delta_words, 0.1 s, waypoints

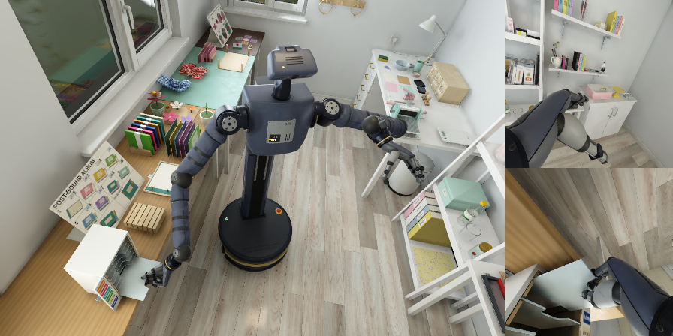R -363 1231 464, -94 20 -26, 24 96 -15, 0, tips 14 40 124, 24 52 125, 6 55 125, -10 43 56, -22 42 51. L 586 713 644, -6 58 -81, -96 20 21, 96, tips 15 12 123, 21 -106 124, 4 -106 125, -13 -107 122, -28 -104 102. Base. Camera 1263, 6 74 68, 100 -8 0

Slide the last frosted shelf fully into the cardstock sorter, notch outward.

R left 15 up 1 away 3 tipnear 2 tipright 10 open 1t504514495i498493498m500493496r500500500l500500500 L right 0 B500500501
